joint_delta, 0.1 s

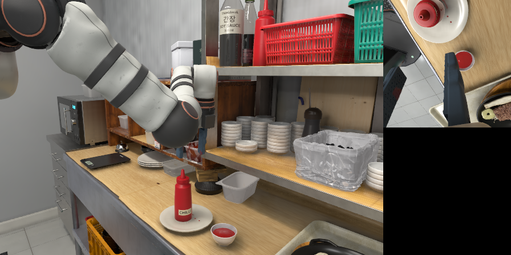R joints 11 44 102 49 -105 154, 372 -383 244, 11 7 -99, 59 -81 0, 60. Torso joints 932. Camera -379 -445 464, 97 11 -20, 11 -99 0

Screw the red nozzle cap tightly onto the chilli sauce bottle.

R499501499501501499500
